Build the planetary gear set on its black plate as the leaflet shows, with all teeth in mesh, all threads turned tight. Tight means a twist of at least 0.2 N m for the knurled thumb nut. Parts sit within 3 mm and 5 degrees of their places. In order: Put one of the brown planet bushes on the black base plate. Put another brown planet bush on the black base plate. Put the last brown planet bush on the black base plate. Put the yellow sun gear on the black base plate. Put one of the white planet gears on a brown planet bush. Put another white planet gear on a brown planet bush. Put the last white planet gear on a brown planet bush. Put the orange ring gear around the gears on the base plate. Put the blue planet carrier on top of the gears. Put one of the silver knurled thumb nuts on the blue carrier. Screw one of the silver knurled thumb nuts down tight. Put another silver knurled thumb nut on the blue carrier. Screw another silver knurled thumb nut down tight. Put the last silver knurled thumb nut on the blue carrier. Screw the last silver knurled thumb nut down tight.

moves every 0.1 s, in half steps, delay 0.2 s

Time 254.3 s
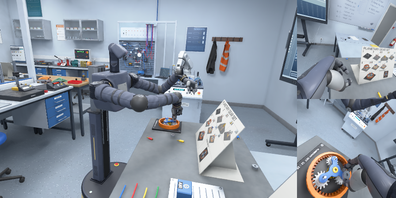C517 R552625551499600500541501591017t511532624i524559625m506568626r490541561l479540555e490568472 L585578568487564424401500517004t515467624i515439625m507456574r490459566l478461560e534598663

R512498491501528497500t503526489m499478491r500501497l500501498e494468496
Rt495517492i498491497m499483494l500501498
R512498485
Rt495517492m501484493r500501499l500501499
R512500485499506498500t495518492i498490496m500483493l500501499
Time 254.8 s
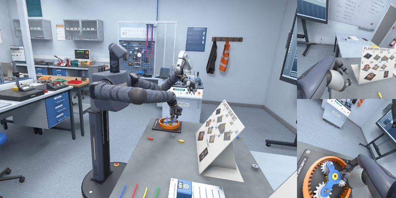C517 R552625552500600501560499580000t524544621i522554624m505564625r490541557l478541552e489562471 L585578569487564424401500517004t515467624i515439625m507456574r490459566l478461560e534598663

R511500483497516499500
R511500483497526499500t495518491i499489495m499482493r500501499
R513500483499532498500
R510500481500530500500i498488495
R506502481498520501500m500483492
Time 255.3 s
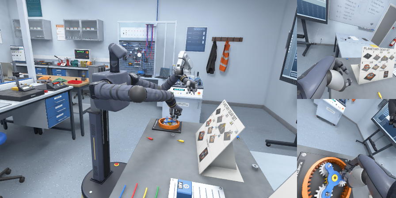C517 R552625553501600501572499570000t525549619i524555624m505563626r490543556l478542551e489559472 L585578569487564424401500517004t515467624i515439625m507456574r490459566l478461560e534598663

Ri497487495
hold
hold
R506496481t494513493
R506492481t494503499i499494497m499490495r500499502l500499501
R506486481t491485504i500506500m499501498r500498506l501498505
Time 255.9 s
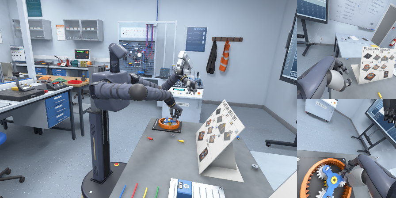C517 R553625553500600501577499564000t526549619i523556625m507563626r490543556l478542551e489557472 L585578569487564424401500517004t515467624i515439625m507456574r490459566l478461560e534598663

R503480480t489474505i501514500m499508499r500497507l501497506
R502478482t489472506i501513501m499509500r500499507l501498506e495482498
R504482488t487475503e495482498
R502488499t496492500i500503500r500500502
R501492504498498501500t499500500m501500500r500500501l500500501 L502500506
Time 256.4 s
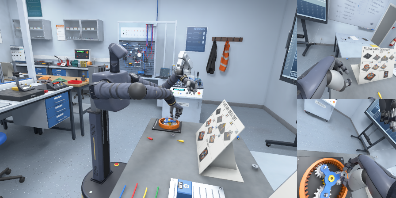C517 R553621550500600501578499563031t517524624i524570626m506571625r490540564l479539558e488554471 L585578568487564424401500517004t515467624i515439625m507456574r490459566l478461560e534598663

R501494502498494501500
R499498498500488500500
R500500494500482500500t501501500
R502500493500476500500t501501500 L499500498
R502500495498474501500
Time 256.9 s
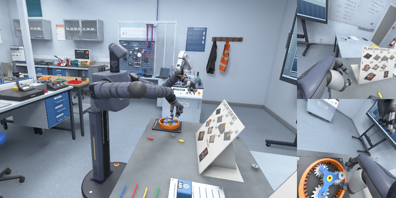C517 R553619550500600500573500568035t514521624i524571625m507572625r490540566l479539559e488555471 L585578569487564424401500517004t515467624i515439625m507456574r490459566l478461560e534598663

R502500493498474501500 L499500498
R502500493500476500500
R500502494500480500500
R501500496498486501500
R501500497498490501500
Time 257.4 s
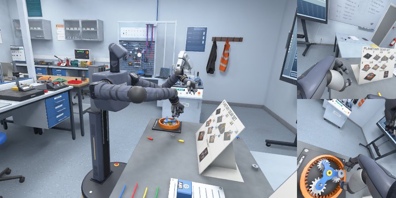C517 R554619548500600499555500584034t515522624i524571625m507572625r490540566l479539559e488561470 L585578568487564424401500517004t515467624i515439625m507456574r490459566l478461560e534598663

R500500500500494500500
R500500500
hold
hold
R499504503
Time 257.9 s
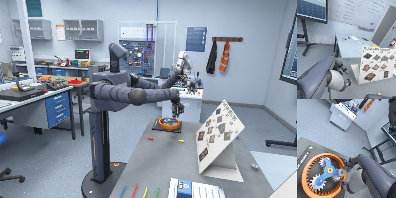C517 R554620548500600499549501587034t515522624i524571625m507572625r490540566l479539559e489562471 L585578568487564424401500517004t515467624i515439625m507456574r490459566l478461560e534598663

R499510504
R498516505
R498518507502498499500
R496516508e503506503
R498514505e504498505
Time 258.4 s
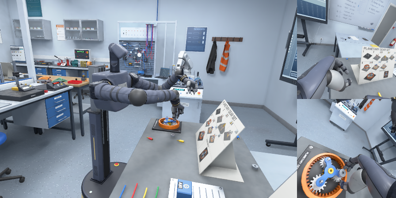C517 R554623549500600499549501587035t515522624i524571625m507572625r490540566l479539559e489564471 L585578568487564424401500517004t515467624i515439625m507456574r490459566l478461560e534598663

R498510505e501500502
R499508504
hold
hold
hold
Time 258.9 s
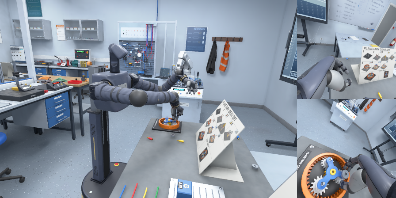C517 R553625550500600499549500587035t515522624i524571625m507572625r490540566l479539559e490565472 L585578568487564424401500517004t515467624i515439625m507456574r490459566l478461560e534599663

R498498501503500501500t500505500i500495500m499495500
R499498503
Rt500505500i500495500m500495500
Rt500505500i500495500m500495500
Rt500504500i500495500m500495500
Rt500501500i500499500m500499500
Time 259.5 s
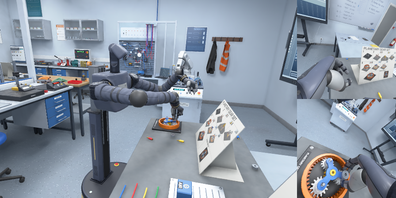C517 R553625551500600501549500587024t515527625i524566625m506566625r490540566l479539559e490565472 L585578568487564424401500517004t515467624i515439625m507456574r490459566l478461560e534599663

Rt501512496i499495498m500495497r500500499l500501499
Rt502524491i498490496m500490495r500500497l501501498
Rt503531488i498485495m499486494l501500497
R500498500t503529488r500500497l501500497
Rm499485494r500500497
Rt505529488r500500497l500500498
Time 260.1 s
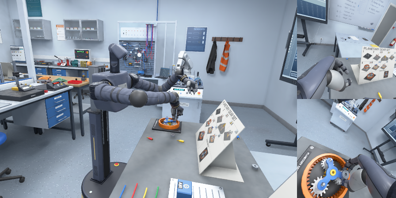C517 R553625551500600501548500588019t514530624i524564625m506564625r490540562l479539556e490565472 L585578568487564424401500517004t515467624i515439625m507456574r490459566l478461560e534599663

Rr500500497l500500498
hold
Ri497485495r500501497l500501498
hold
hold
R500498500500502500500r499501499l500501499
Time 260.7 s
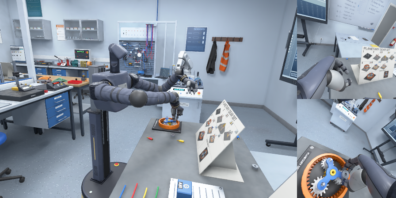C517 R553625550500600501548500588018t514530624i525564625m505564625r491540558l479540553e490565472 L585578568487564424401500517004t515467624i515439625m507456574r490459566l478461560e534599663

R500498500500512500500
R500498500500522500500
R498498501500528500500r500502499l500501499
R499498503500530500500t505522493i497488496m500490496
R501498502500518500500t505520493i497489496m500491496
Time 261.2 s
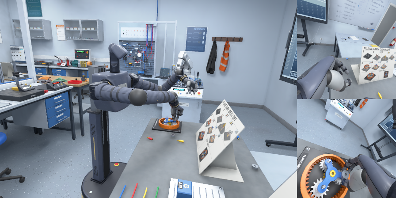C517 R553625550500600501560500580018t514531624i525564625m505563625r490542556l478542551e489562471 L585578568487564424401500517004t515467624i515439625m507456574r490459566l478461560e534599663

hold
Rt505523492m500490496
Rt505526490i497488496m500488495
R500498500500504500500t506529488i497486495m500486494
R502498499500512500500
R501498497500522500500
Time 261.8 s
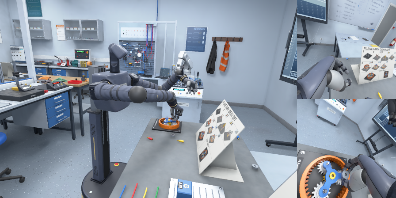C517 R553625551500600501567500574018t514530624i523563625m505564625r490543556l478542551e489559472 L585578568487564424401500517004t515467624i515439625m507456574r490459566l478461560e534599663

R501498497499530498500e500470506
R503498497499530498500
R503498497500520500500
hold
hold
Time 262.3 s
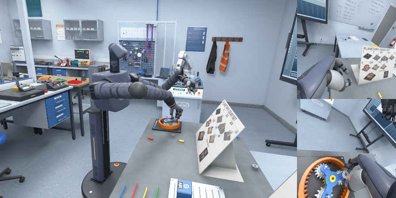C517 R553625551500600501581499558018t512530624i524563625m506564625r490543556l478542551e489555473 L585578569487564424401500517004t515467624i515439625m507456574r490459566l478461560e534598663

R503498497498512501500
R503500497498522501500t510529488
R502500495500528500500
R502498495500528500500e502488506
R502498495500518500500
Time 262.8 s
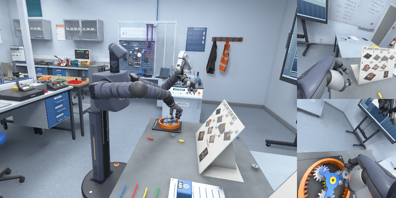C517 R553625551500600501588500547018t511531624i524563625m506564625r490543556l478542551e490554474 L585578569487564424401500517004t515467624i515439625m507456574r490459566l478461560e534598663

Rt510529488i497483494m500491496
hold
R499498503498502501500
hold
hold
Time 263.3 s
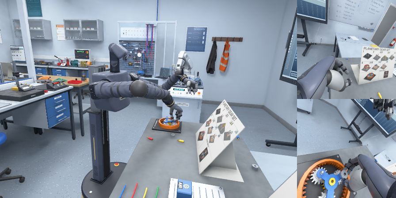C517 R554625550500600501592500540017t513531624i523564625m506560624r490543556l478542551e490553475 L585578568487564424401500517004t515467624i515439625m507456574r490459566l478461560e534598663

R497500503500494500500t508522492i498487496m500494497
R498500505500486500500t503508498i499495499m500498499
R498498505500484500500t500499500i500501500m500501500
R498498505500486500500t500498500i500502500m500502500
R497500503500490500500t500497500i500503500m500503500
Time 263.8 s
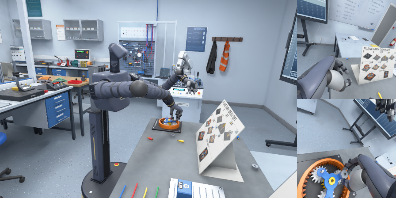C517 R554625550500600500588500547019t513529624i523565625m506561624r490543556l478542551e490553474 L585578568487564424401500517004t515467624i515439625m507456574r490459566l478461560e534598663

R497500503500494500500t500497500i500504500m500504500
R496500501500496500500t501494500i500505500m500508501r500498504l500498503
Rt502495500i500503500m500508501r500499504l500499503
Rt502497500m500505501r500498507l501498506
Rr500500504l501499504
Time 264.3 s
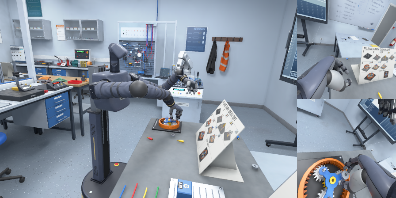C517 R553625551500600500586500552033t513523624i524571625m506570625r490542559l478541553e490553474 L585578568487564424401500517004t515467624i515439625m507456574r490459566l478461560e534598663

Rr500500503l500500503
Rr500500502l500500502 Lt500505501i500493502m499500504
Rr500500502 Lt500518503i501479503m499495523
Lt500533501i504467501m498472543
Rr500499501l500500501 Lt500537498i507466497m497449543
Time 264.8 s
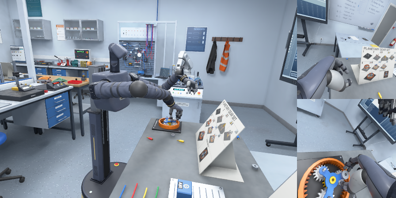C517 R553625551500600500586500552035t515522624i524571625m506572625r490541564l478540558e490553474 L585578568487564424401500517015t515473626i515430627m507456582r490459566l478461560e534598663

Rr500499501 Lt500528496i506476496m498449525
Li505488497m503464507
Rl501499501 Lm503483500
Li501500500
hold
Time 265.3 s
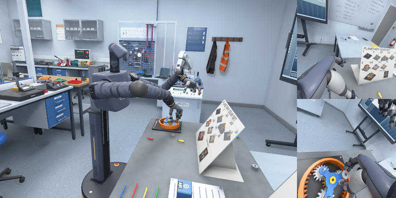C517 R553625551500600500586500552035t515522624i524571625m506572625r490540566l478539559e490553474 L585578568487564424401500517096t515512623i523396625m505396625r490459566l478461560e534598663

R501500502e498530490
Re498564484
Re496582482
Re494584489 Le500500500
Re494582496
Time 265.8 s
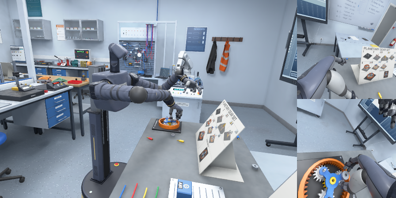C517 R553625551500600500586500552035t515522624i524571625m506572625r490540566l479539560e489565471 L585578568487564424401500517096t515512623i524396625m506394625r490459566l478461560e534598663

Re495580504
Re492580507
R501498502e493580515
Re493578522
Re491578527
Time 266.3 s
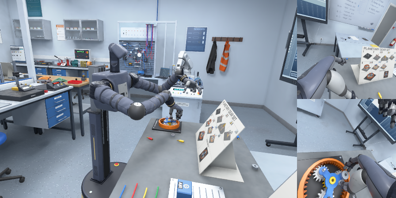C517 R553625551500600500586500552035t515522624i524571625m506572625r490540566l479539560e487587472 L585578568487564424401500517096t515512623i524395625m506394625r490459566l478461560e534598663

Re491574533
R498500501500500500500e493554528
Re496524512
hold
R500500500
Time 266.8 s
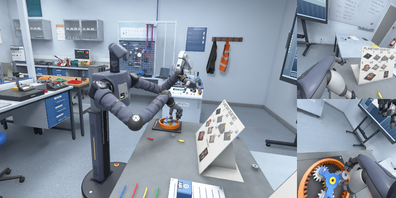C517 R553625551500600501586500552035t515522624i524571625m506572625r490540566l479539560e485603479 L585578568487564424401500517096t515512623i524395625m506394625r490459566l478461560e534598663

hold
R500498500 Lt500498501i500503501m500503500
R499482496500502500500 L494508489504504501500t500490501i500511500m500512500
R498462488503504501500 L487516477510508498500t500489501i500512500m500513500
R494452466508512504500 L479524465514514497500t500487501i500509499m500512500
R488450445513522506500 L473532455518520496500i500511500m500512501
R485462429515526507500 L469540445521522492500i500513500m500512500
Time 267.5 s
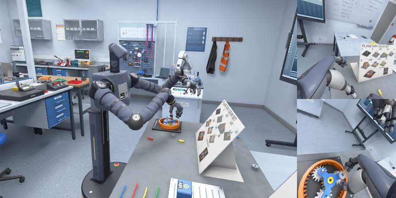C517 R553618547499600503588500548035t515522624i524571625m506572625r490540566l479539560e485600477 L582581564483569430403499523078t515501626i524408625m506407625r490459566l478461560e535598660

R485478423515528507500 L468542441523522492500t500497498i500512500m500512500
R486488420517530507500 L466542442523522492500t500492499i500505500m500505500
R484490421519532506500 L467542444522524490500t500490500i500504500m500505500
R481494420518530504500 L465544445521524488500t500489500
R483494419518530504500 L465542445521524488500t500497500i500504500m500504499r500500499l501500499
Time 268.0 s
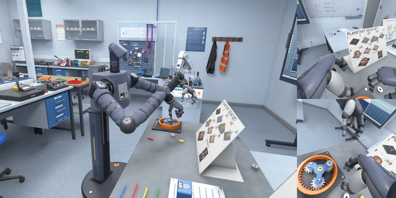C517 R548611527496598520598499521035t515522624i524571625m506572625r490540566l479539560e473602464 L573594549475583451410500544053t515490624i523422625m506421625r490459566l478461560e540599648

R484494421518530502500 L465544445521522488500i500501500m500501500l501500500
R482494421517530500500 L465544445519522487500t500499500m500501500
R482494421519530499500 L464546447518524485500t501494500i500502500m500502500r500500499l500499499
R482494421519530499500 L464548447518524485500t500499500i500499500m501500500r500501500l500499500
R481494420518530498500 L464550449517522483500t500498500i500499500m500499500
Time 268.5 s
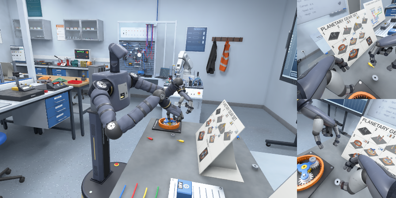C517 R544609505504593538600499492035t515522624i524571625m506572625r490540566l479539560e456604454 L564607535478594473422500563044t515484624i523425625m506425625r490459566l479461559e543599634

R481494420518530498500 L463550452517522481500m500499500r500500501l500500501
R480494422518530496500 L463550452517524481500
R481494424517530494500e433492480 L463550452515524482500
R480496422517530494500 L466546459512520485500
R480496422517530494500 L473540465510516486500
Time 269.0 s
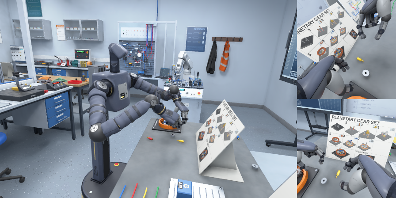C517 R539607484520584550593500463035t515522624i524571625m506572625r490540566l479539560e438604448 L554621522491599493439500579043t515482624i524424625m506424625r490460566l479461560e542601620

R481494424516530492500 L480530473506514487500
R481494424516530490500 L485522482505510492500
R479496425515532488500 L490514491503506497500
R479496425515532488500
R482496432511526490500
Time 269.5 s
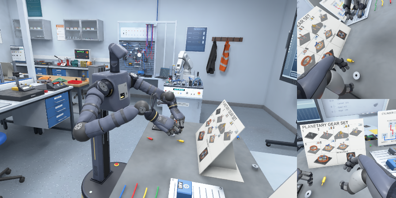C517 R535606462542573553578500438035t515522624i524571625m506572625r490540566l479539560e420602446 L549629515500600500448500586043t515482624i524424625m506424625r490460566l479461560e541603614

R486496443509522490500
R489498457508518493500
R491498469504514494500
R496498484
hold
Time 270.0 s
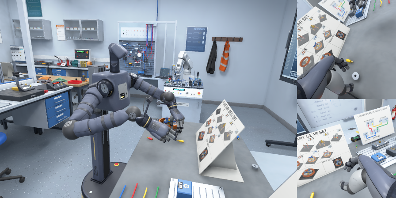C517 R531604447558565549564500423035t515522624i524571625m506572625r490540566l479539560e411600446 L549629515499600500448500586043t515482624i524424625m506424625r490460566l479461560e541603614

R500500500
hold
hold
L495508498
L492520495501500497500
L489528493e496508499
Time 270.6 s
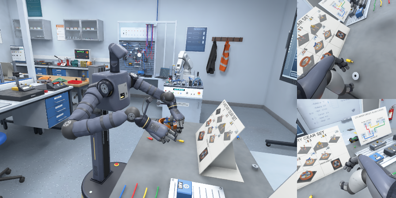C517 R531604447559565549564500423035t515522624i524571625m506572625r490540566l479539560e411600446 L549630515499600500448500586043t515482624i524424625m506424625r490460566l479461560e541603614

L490530495
L490526497
L493520498
L497512499
hold
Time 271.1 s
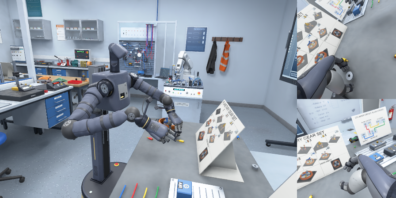C517 R531604447559565549564500423035t515522624i524571625m506572625r490540566l479539560e410599446 L546637514500600501448500586043t515482624i524424625m506424625r490460566l479461560e539606613

hold
Lt500497500i500502500m500502500
Lt500495500i500505500m500505500
Lt500495500
Lt500495500i500505500m500505500
Lt500496500i500505500m500505500
Lt500496500i500505500m500505500
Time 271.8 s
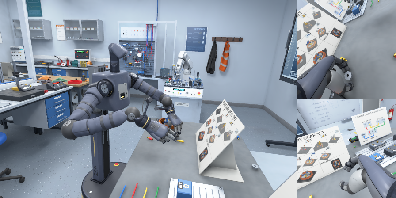C517 R531604447559565549564500423035t515522624i524571625m506572625r490540566l479539560e411599446 L546637514501600500448500586033t515477624i523429625m506429625r490460566l479461560e539606613

Lt500496500i500505500m500505500
Lt500496500i500505500m500505500
Lt500498500i500501500m500505500
Li500501500m500501500
Lt500494498i500503499m500501499r500500499l500500499
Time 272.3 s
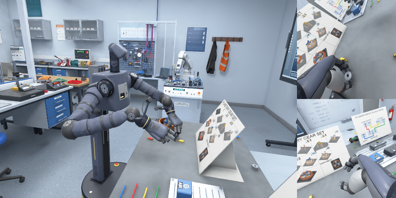C517 R531604447559565549564500423035t515522624i524571625m506572625r490540566l479539560e411599446 L546637514501600500448500586022t515473625i524435626m506436625r490460566l479461560e539606613

Lt501490497i499505498m500502498r500500497l500500497
Ll501500497
Li499506499m500504499r500500497
Lr500500497l501499498
Ll501500498
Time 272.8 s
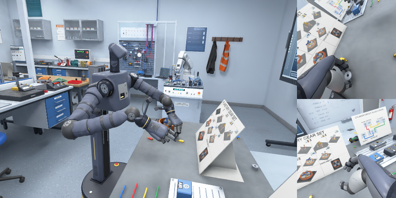C517 R531604447559565549564500423035t515522624i524571625m506572625r490540566l479539560e411599446 L546637514501600501448500586021t515471624i524435625m506436625r490460564l479461557e539606613

Lr500500497l500500498
Lr500500497l500500498
L498484501
L498462505r500499498l500499498
L494442519
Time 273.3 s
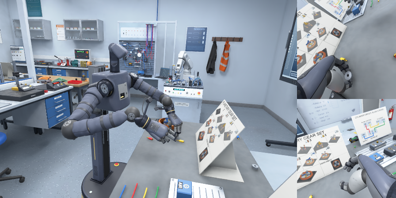C517 R531604447559565549564500423035t515522624i524571625m506572625r490540566l479539560e410599446 L546636514500600501448500586020t515472624i524435626m506437625r490460559l479460554e539606613

L490432538
L483438559498500501500i499506498r500499499l500499499
L477454578t501490498i499507498m500504498
L475462590t501489498r500499499l500499499e508486576
L475464590499500503500t501488497r500499499
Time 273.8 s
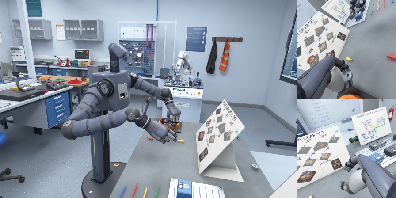C517 R531604447559564549564500423035t515522624i524571625m506572625r490540566l479539560e410599446 L543621526501600499448501586020t515472624i524436626m506437625r490459557l478458552e543601622

L477478578
L481498564i499507498r499499499
L489516540
L495528517t501491498
L497522503t501492498i499506498m500503499
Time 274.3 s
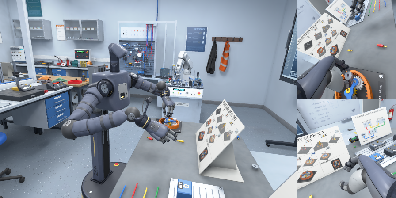C517 R531604447559565549564500423035t515522624i524571625m506572625r490540566l479539560e410599446 L537617545500600498448502586020t515471624i524436626m506437625r490457556l478458551e541600640

L498508501
L500502500
hold
hold
L501502502499500503500
L503506503498500505500
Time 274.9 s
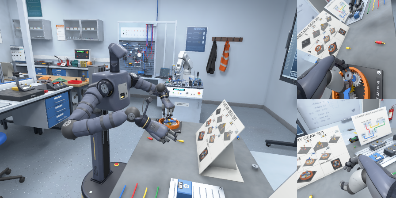C517 R531604447559565549564500423035t515522624i524571625m506572625r490540566l479539560e411599446 L537620546500600499448501586020t515472624i524436625m506437625r490457556l478458551e541601641

L503508503499500504500
L503510501
L500510500
L500510500
L500508500
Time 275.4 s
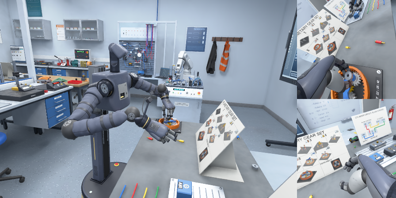C517 R531604447559565549564500423035t515522624i524571625m506572625r490540566l479539560e411599446 L537622546497600498448500586020t515472624i524436625m506437625r490457556l478458551e540603643

L500506500
L500504500t502491498m500502499
hold
hold
L498500501501512497500
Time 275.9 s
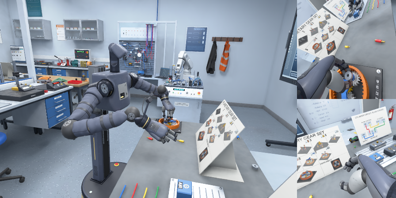C517 R531604447559565549564500423035t515522624i524571625m506572625r490540566l479539560e411599446 L537624546497600498448500586020t515472624i524436625m506437625r490457556l478458551e539603643

L496500499504528494500t502490498m500503500
L496502499502552495500i499507498
L497502499501572497500t502490497m500504499
L498502501500580500500t502488497i498508498
L498502501499584503500
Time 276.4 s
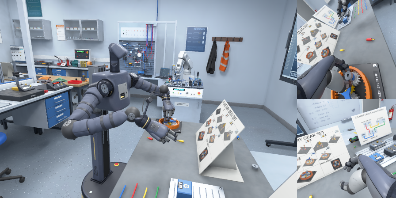C517 R531604447559565549564500423035t515522624i524571625m506572625r490540566l479539560e411599446 L537624546501600500483500599020t516471624i524436625m506437625r490457556l478458551e540601645

L498500501499584503500m500504498
L496500501500580500500
L497502503500566500500
R498498501502500499500 L497500503500548500500
R499498503 L497500503500526500500
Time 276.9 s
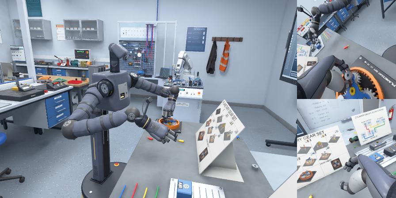C517 R531604447559565549564500423035t515522624i524571625m506572625r490540566l479539560e410599446 L537624546500600500554500584020t516471624i523435626m506437625r490457556l478458551e542598639

hold
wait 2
L498498501500500500500
hold
L499500503
hold
